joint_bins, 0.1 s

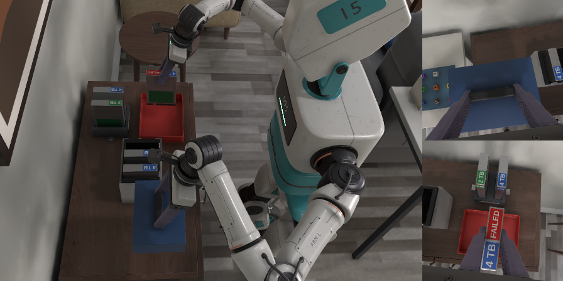R joints 88 60 -72 117 -101 94 56, 484 -268 233, 35 -1 -94, -2 -100 0, 26. L joints 93 53 -69 115 -97 101 60, 478 237 283, 35 1 -94, 1 -100 0, 79. Torso joints 373. Base. Camera 464 703 1206, -11 -59 -80, -99 6 9

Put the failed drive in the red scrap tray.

123 129 126 130 123 123 129 0 128 128 128 128 128 128 128 138 128 128 128 128
